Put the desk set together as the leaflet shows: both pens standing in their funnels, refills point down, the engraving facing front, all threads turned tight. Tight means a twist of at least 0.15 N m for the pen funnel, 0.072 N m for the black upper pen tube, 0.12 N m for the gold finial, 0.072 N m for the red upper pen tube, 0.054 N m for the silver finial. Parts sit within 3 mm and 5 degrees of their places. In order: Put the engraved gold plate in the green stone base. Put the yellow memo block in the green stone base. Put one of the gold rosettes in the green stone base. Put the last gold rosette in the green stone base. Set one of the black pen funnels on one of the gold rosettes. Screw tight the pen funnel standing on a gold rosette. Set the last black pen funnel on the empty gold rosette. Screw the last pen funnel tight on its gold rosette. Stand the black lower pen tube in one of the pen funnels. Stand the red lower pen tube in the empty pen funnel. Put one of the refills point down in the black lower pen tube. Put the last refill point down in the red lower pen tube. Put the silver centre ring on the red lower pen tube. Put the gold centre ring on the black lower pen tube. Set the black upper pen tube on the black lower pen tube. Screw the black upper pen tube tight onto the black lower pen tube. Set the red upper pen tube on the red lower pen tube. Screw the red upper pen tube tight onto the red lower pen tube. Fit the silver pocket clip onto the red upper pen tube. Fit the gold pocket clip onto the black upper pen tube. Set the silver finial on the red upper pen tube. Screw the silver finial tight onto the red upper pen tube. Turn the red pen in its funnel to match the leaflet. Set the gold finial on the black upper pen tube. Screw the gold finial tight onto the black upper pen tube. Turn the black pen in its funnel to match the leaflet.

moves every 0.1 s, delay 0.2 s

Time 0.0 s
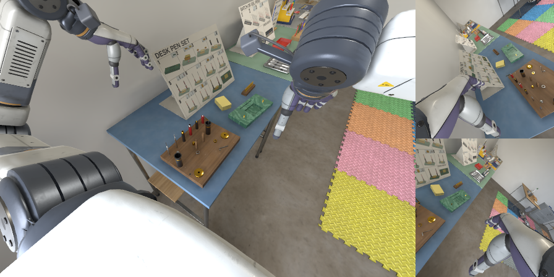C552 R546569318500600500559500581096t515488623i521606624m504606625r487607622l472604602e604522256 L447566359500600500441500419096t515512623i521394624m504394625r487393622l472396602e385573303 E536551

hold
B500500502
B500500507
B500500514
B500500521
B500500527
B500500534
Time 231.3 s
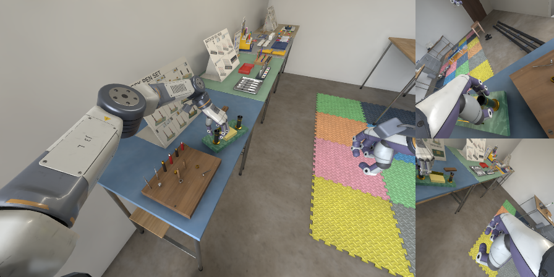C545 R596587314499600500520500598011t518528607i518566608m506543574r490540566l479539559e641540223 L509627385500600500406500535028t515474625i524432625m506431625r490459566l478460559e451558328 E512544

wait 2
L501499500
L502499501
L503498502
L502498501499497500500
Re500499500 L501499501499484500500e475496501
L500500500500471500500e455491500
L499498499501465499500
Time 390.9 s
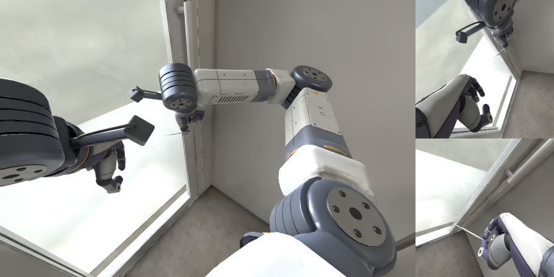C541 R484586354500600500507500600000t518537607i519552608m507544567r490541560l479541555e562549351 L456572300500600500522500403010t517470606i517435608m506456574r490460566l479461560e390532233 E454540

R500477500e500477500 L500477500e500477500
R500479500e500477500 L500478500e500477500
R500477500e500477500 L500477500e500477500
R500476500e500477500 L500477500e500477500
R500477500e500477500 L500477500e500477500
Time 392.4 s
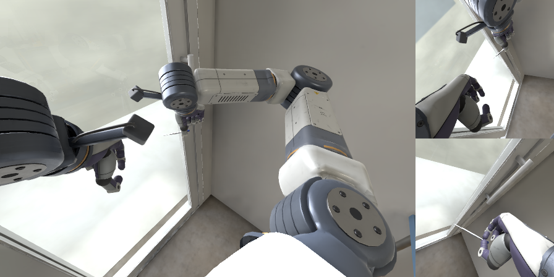C541 R484586354500600500507500600000t518537607i519552608m507544567r490541560l479541555e562548351 L456572300500600500522500403010t517470606i517435608m506456574r490460566l479461560e390531233 E454540

Le500495500
hold
hold
hold
hold
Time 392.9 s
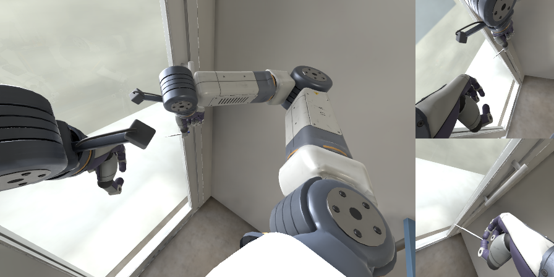C541 R484587354500600500507500600000t518537607i519552608m507544567r490541560l479541555e562549351 L456574300500600500522500403010t517470606i517435608m506456574r490460566l479461560e390532233 E454540

B500500498
B500500495
B500500490
B500500486
B500500482
B500500478
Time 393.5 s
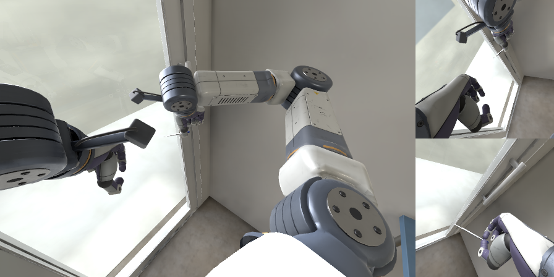C541 R484587354500600500507500600000t518537607i519552608m507544567r490541560l479541555e562549351 L456574300500600500522500403010t517470606i517435608m506456574r490460566l479461560e390532233 E454540

B500500474
B500500470
B500500466
B500500462
B500500458
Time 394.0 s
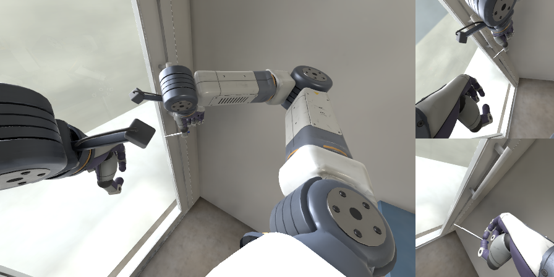C541 R484587354500600500507500600000t518536607i519552608m507544567r490541560l479541555e562549351 L456574300500600500522500403010t517470606i517435608m506456574r490460566l479461560e390532233 E454540

B500500455
B500500451
B500500448
B500500444
B500500441
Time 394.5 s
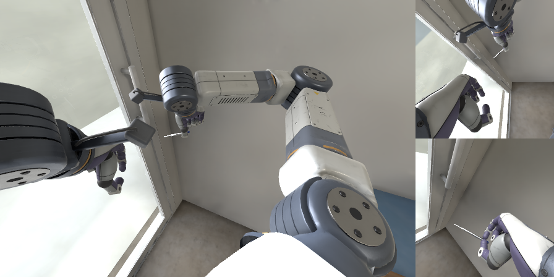C541 R484587354500600500507500600000t518537607i519552608m507544567r490541560l479541555e559549352 L456574300500600500522500403010t517470606i517435608m506456574r490460566l479461560e390532231 E454540

B500500438
B500500435
B500500433
B500500430
B500500427
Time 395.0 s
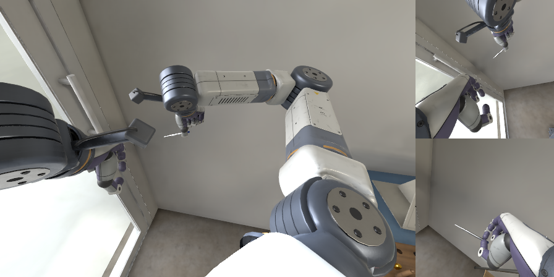C541 R484587354499600500507500600000t518537607i519552608m507544567r490541560l479541555e562549351 L456574300500600500522500403010t517470606i517435608m506456574r490460566l479461560e390532233 E454540

B500500424
B500500423
B500500422
B500500419
B500500417
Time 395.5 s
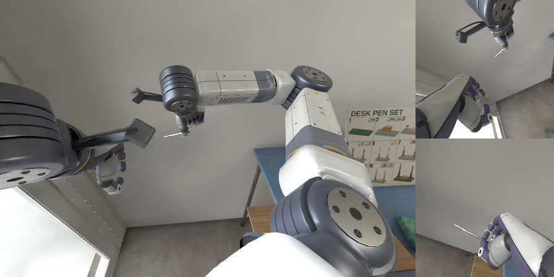C541 R484587354499600500507500600000t518537606i519552608m507544567r490541560l479541555e562549351 L456574300500600500522500403010t517470606i517435608m506456574r490460566l479461560e390532233 E454540

B500500417
B500500416
B500500415
B500500413
B500500412
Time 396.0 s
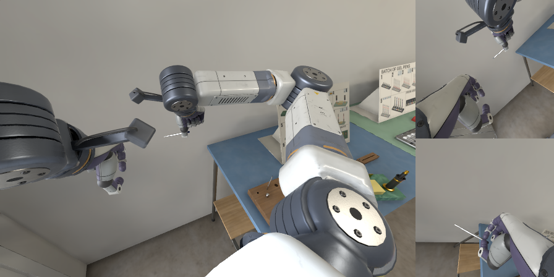C541 R484587354499600500507500600000t518537606i519552608m507544567r490541560l479541555e562549351 L456574300500600500522500403010t517470606i517435608m506456574r490460566l479461560e390532233 E454540

B500500413
B500500411
Rt499503498 B500500413
B500500412
B500500413
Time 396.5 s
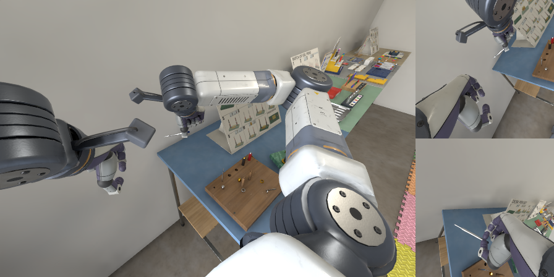C541 R484587354499600500507500600000t518537606i519552608m507544567r490541560l479541555e562549351 L456574300500600500522500403010t517470606i517435608m506456574r490460566l479461560e390532233 E454540

B500500414
B500500414
B500500415
B500500416
B500500418
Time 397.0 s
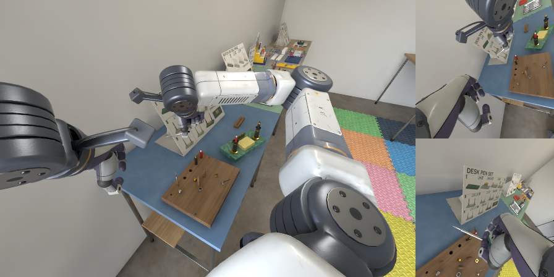C541 R484587354499600500507500600000t517537606i519553608m507544567r490541560l479541555e562549351 L456574300500600500522500403010t517470606i517435608m506456574r490460566l479461560e390532233 E454540

B500500420
B500500422
B500500424
B500500425
B500500428
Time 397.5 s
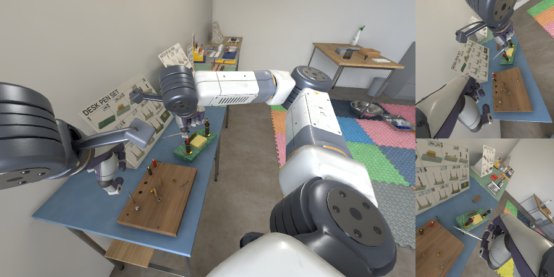C541 R484587354499600500507500600000t517537606i519553608m507544567r490541560l479541555e562549351 L456574300500600500522500403010t517470606i517435608m506456574r490460566l479461560e390532233 E454540

B500500430
B500500433
B500500436
B500500439
B500500442
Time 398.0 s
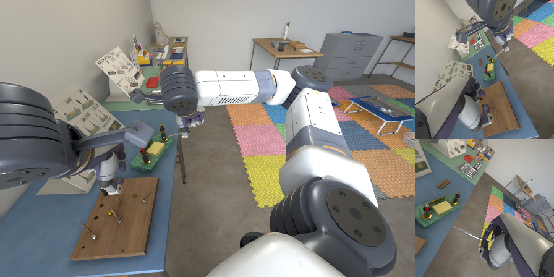C541 R484587354499600500507500600000t517537606i519553608m507544567r490541560l479541555e559549352 L456574300500600500522500403010t517470606i517435608m506456574r490460566l479461560e390532230 E454540

B500500445
B500500449
B500500451
B500500455
Rt500502499 B500500459
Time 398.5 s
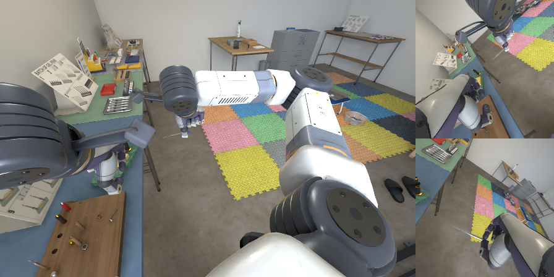C541 R484587354499600500507500600000t517537606i519553608m507544567r490541560l479541555e560549352 L456574300500600500522500403010t517470606i517435608m506456574r490460566l479461560e390532231 E454540

B500500463
B500500466
B500500471
B500500475
B500500479
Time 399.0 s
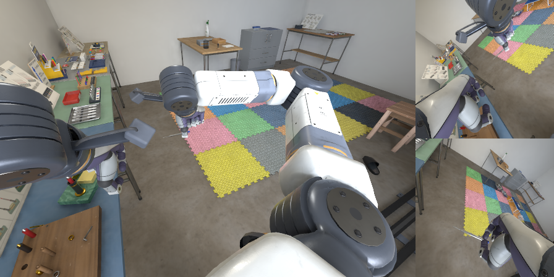C541 R484587354499600500507500600000t517537606i519553608m507544567r490541560l479541555e562549351 L456574300500600500522500403010t517470606i517435608m506456574r490460566l479461560e390532233 E454540

B500500482
B500500487
B500500491
B500500495
hold
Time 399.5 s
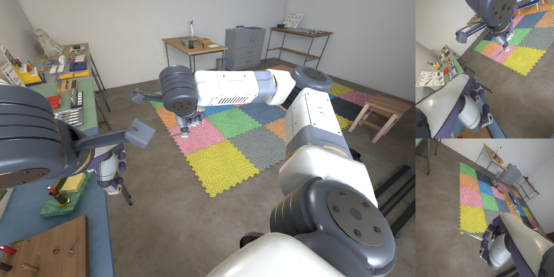C541 R484587354499600500507500600000t517537606i519553608m507544567r490541560l479541555e561549351 L456574300500600500522500403010t517470606i517435608m506456574r490460566l479461560e390532233 E454540

hold
E502500
E516501
E544502
E579505
E610507
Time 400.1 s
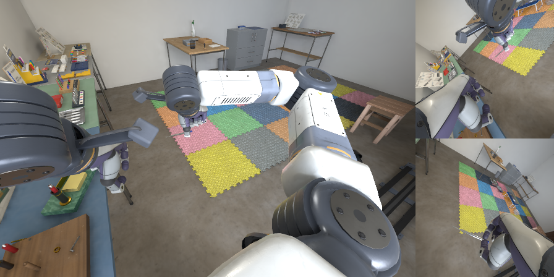C541 R492587355500600500513500599000t517537606i519553608m507544567r490541560l479541555e569548347 L461574303500600500516500401010t517470606i517435608m506456574r490460566l479461560e391532240 E458540

E631508
E639509
E633508
E612507
E580505
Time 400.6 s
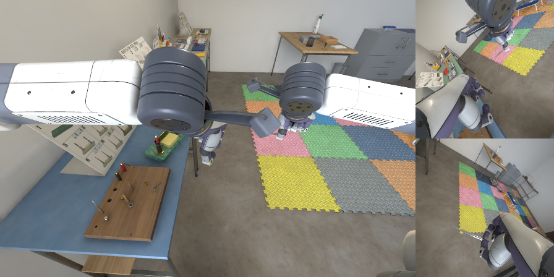C544 R573586334500600500571500570000t517537606i519553608m507544567r490541560l479541555e629548280 L517573312500600500452500412010t517470606i517435608m506456574r490460566l479461560e422531305 E496543

hold
hold
hold
hold
hold
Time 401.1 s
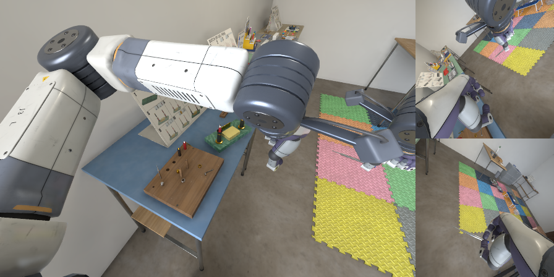C545 R600585310500600500588500548000t517537606i519553608m507544567r490541560l479541555e639547243 L539572305500600500430500429010t517470606i517435608m506456574r490460566l479461560e447530324 E512544

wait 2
R498500503499498500500 L496505509499499499500
R497500506498496499500 L492510520498499498500
R495501509498494498500 L489514530496499496500
R493501512497492498500t501501500i501497498 L487517536495498495500
R492500514496490498500 L485520540495497494500
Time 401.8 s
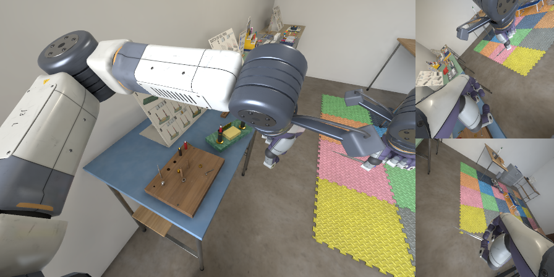C545 R599585311500600499586500550000t517537606i519553608m507544567r490541560l479541555e638547244 L538574309501600499430500428010t517470606i517435608m506456574r490460566l479461560e443533325 E512544

R491500515496488497500 L484521543495497494500
R491501517496487496500 L483521544495498494500e466526496
R490501518496487496500 L483521544495498494500e468521494
R490501518496487496500 L483522544495497494500e475522494
R490501517497487496500 L483522543495497494500e478523494
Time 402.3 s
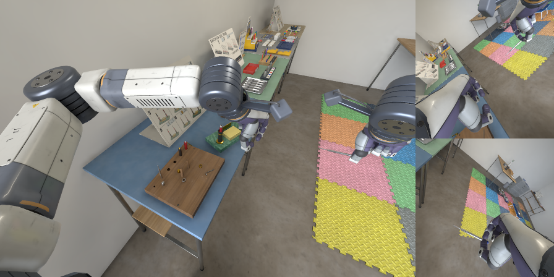C545 R595586320507599492573500568000t518536606i520552608m507544567r490541560l479541555e635546253 L529586332513598488434500425010t517470606i517435608m506456574r490460566l479461560e422550324 E512544

R490501517497486496500 L483522543495497494500e483521494
R490501517497487496500e492498514 L484522543495497494500e486520494
R489500518497487496500 L484520544495497493500e490518495
R489501517497486495500 L483521544496497493500e494518496
R489502517497486495500 L483523543496497494500e497518497
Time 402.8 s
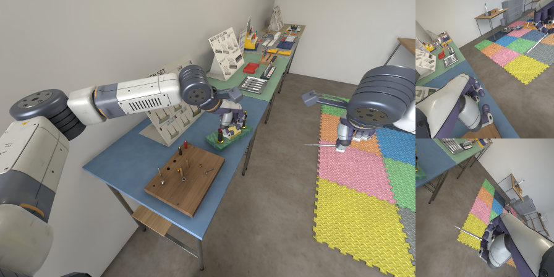C545 R589586329518598488555500584000t518536607i520552608m507544567r490541560l479541555e631543261 L521597355524595480438499422010t517470606i517435608m506456574r490460566l479461560e414561321 E512544

R490501517498487495500 L484522543495497493500e502517499
R490501517498487495500 L484521542494497492500
R490501517499487495500 L484521539495496492500
R490501517499487495500 L487520533496497494500
R489501516499486494500 L490519526498498496500
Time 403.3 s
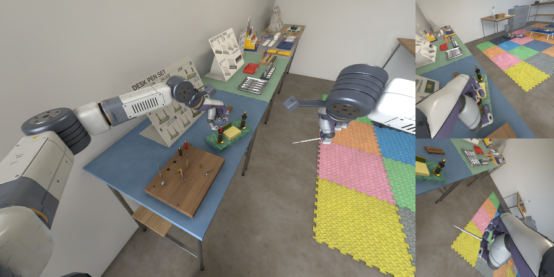C545 R584587338530595489532501595000t518536607i520552608m507544567r490541560l479541555e627543268 L512609378538588472442499419010t517470606i517435608m506456574r490460566l479461560e415571320 E512544

R490501516499486494500 L494516516
R490502516499487494500 L497513508500499499500
R490501516500487495500 L499507503
R489501516500486495500
R490501516500487494500 L500500500
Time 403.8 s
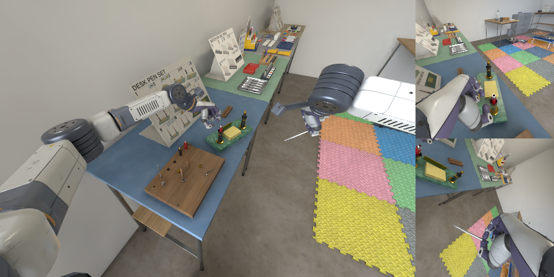C545 R579587347542591496507501600000t518536607i520552608m507544567r490541560l479541555e622542274 L508617388544585470444500417010t517470606i517435608m506456574r490460566l479461560e419577321 E512544

R490501516501487494500
R490501516501487495500e494497506
R490502516501486495500
R490501516502486494500
R491501515502487494500
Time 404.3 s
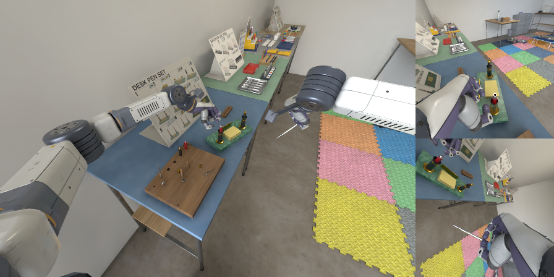C545 R573588357551586508482501598000t518536607i520552608m507544567r490541560l479541555e619542278 L508618388544585471444500417010t517470606i517435608m506456574r490460566l479461560e419577321 E512544

R490501515502487495500t500503499
R490502516502487495500
R491502516502487495500
R491502515503486495500
R491501515503486495500i500497498
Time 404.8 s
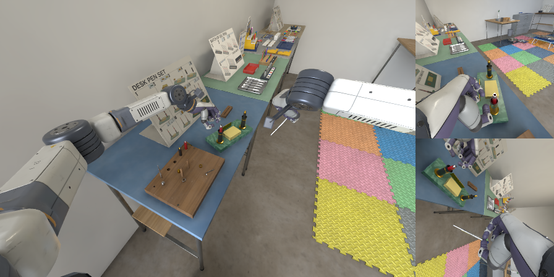C545 R568588366556579524458501591000t518537607i520552608m507544567r490541560l479541555e616543281 L508618388544585471444500417010t517470606i517435608m506456574r490460566l479461560e419577321 E512544

R491501515503487496500t500503498
R491501516504487496500m500500499r500501499l500500499e497500503
R491502516504486496500
R491501516504486496500t501504498i501496498
R491502515504487496500m500500499r499500499l500500499
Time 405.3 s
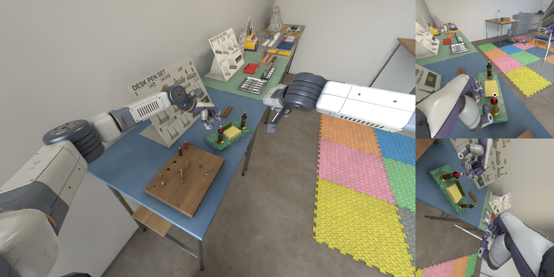C545 R563589375554573543437501578000t518537606i519552608m507544567r490542560l478541554e615544282 L508618388544585471444500417010t517470606i517435608m506456574r490460566l479461560e419577321 E512544

R491502515505487496500m500500498r499500498
R492502516505486496500l500500499
R492501516505486496500
R492501516505487497500
R492502516505487497500
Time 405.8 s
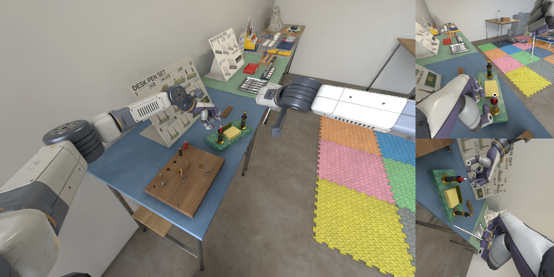C545 R559589383547565559421501561000t518536606i519552608m507544565r490542558l478541553e613546284 L508618388544585471444500417010t517470606i517435608m506456574r490460566l479461560e419577321 E512544

R492502515505487497500
R491502515505486498500t500503499i500497498m500500501r500500501
R492502516505486498500m500500502l501500501
R493502516505487498500r500500502
R492502515505487499500m500500502l501500502e487483507
